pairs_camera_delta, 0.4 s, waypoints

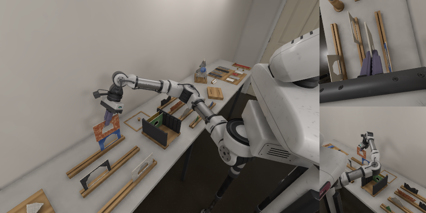R -260 78 740, -35 91 21, -76 -41 50, 2. Base. Camera 753, 3 -80 -60

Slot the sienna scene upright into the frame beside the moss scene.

position x=+126 y=-44 z=+66 rotation rx=-0.7 ry=-0.4 rz=+0.0 grip=-2 | base forward=+0 left=+0 turn_left=+0.0
